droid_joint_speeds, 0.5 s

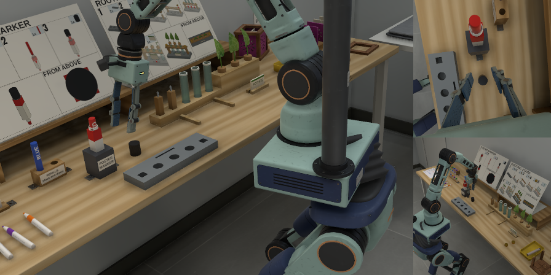R joints 9 27 13 105 11 41 -89, 539 75 895, 13 23 -97, 99 -13 10, 50. Torso joints 289. Base. Camera -404 1167 1572, 47 -75 -47, -87 -49 -8

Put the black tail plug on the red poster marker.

[-0.27, 0.20, -0.17, -0.25, -0.50, 0.30, 0.10, 0.64, 0.000, 0.000, 0.000, 0.000]
